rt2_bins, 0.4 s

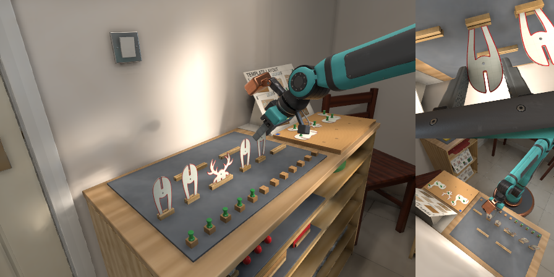R 617 83 104, 62 16 -77, -25 97 0, 48. Base. Camera 47 574 377, 83 -43 -35, -48 -88 -6

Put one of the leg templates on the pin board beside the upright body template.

0 113 70 132 118 163 128 153 128 128 128
